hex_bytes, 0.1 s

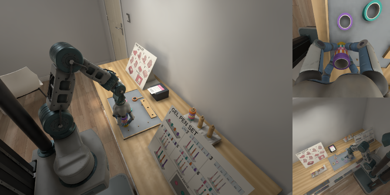R -177 708 632, 0 100 0, 96 0 -27, 36, tips 0 -27 157, 28 0 157, 0 27 157, -27 0 157. Base. Camera 757, -3 64 77, 100 5 0

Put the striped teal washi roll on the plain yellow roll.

803800815800800800DE88007DE80D82E80081080082C8107D980080D800800800
